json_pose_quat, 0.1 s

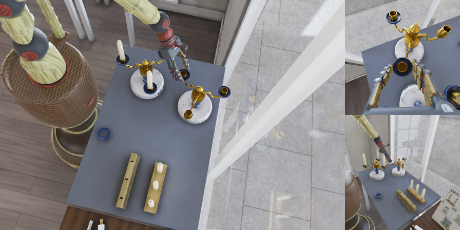R 593 246 187, 47 -8 -88, -17 -99 0, 61. Camera 762 -411 1247, -11 38 -92, 92 39 5
{"arm": {"position": [0.593, 0.246, 0.187], "rotation": [0.020, 0.966, -0.081, 0.244], "gripper": 0.061}}

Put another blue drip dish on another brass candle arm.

{"arm": {"position": [0.592, 0.246, 0.186], "rotation": [0.021, 0.966, -0.081, 0.243], "gripper": 0.078}}
